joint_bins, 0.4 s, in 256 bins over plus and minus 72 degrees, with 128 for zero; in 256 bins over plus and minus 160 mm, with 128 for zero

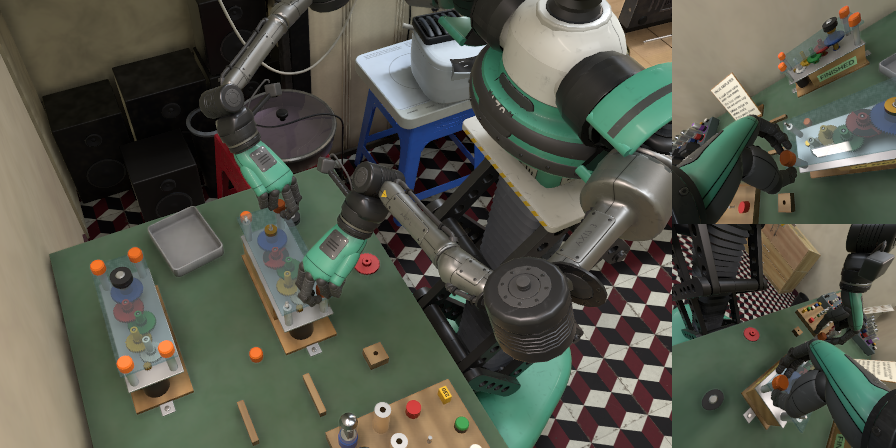R joints 72 53 -84 91 114 -73 -83, 427 -167 142, 0 -1 -100, -39 92 -1, 24, tips 15 27 124, 24 65 125, 7 67 125, -10 42 56, -22 42 51. L joints 84 29 -104 115 39 -90 111, 426 37 142, 0 0 -100, -95 -31 0, 26, tips 15 -26 124, 24 -67 125, 6 -67 125, -10 -43 56, -22 -42 51. Torso joints 326. Base. Camera 664 626 1085, -26 -58 -77, -91 41 0

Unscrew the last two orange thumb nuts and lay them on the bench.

126 150 122 160 91 174 217 72 128 127 128 128 130 128 128 129 128 128 127 132 128 126 134 139 150 117 133 133 189 57 70 128 128 128 128 128 128 128 128 128 128 128 131 128 128 130 128 128 128 128
